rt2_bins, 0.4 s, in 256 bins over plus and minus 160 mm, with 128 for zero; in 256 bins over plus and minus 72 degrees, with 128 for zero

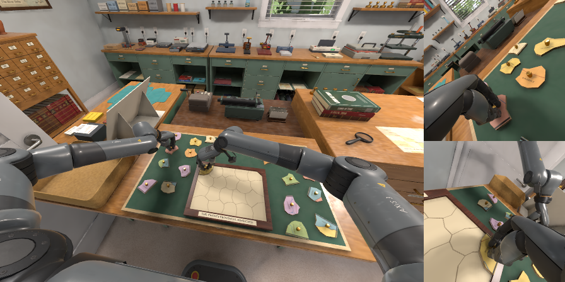R 517 101 868, -1 3 -100, -14 99 3, 2, tips 17 38 124, 24 57 124, 6 57 124, -13 42 57. L 625 319 856, 0 0 -100, -97 26 0, 2, tips 16 -37 124, 24 -55 125, 6 -57 125, -13 -41 57. Base. Camera 129 12 1441, 70 11 -71, 15 -99 0

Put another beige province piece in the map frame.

0 127 128 128 128 128 128 240 127 117 131 128 134 130 128 134 130 128 128 128 128 127 147 128 128 127 255 128 128 128 128 128 128 128 128 128 128 128 128 128 128 128
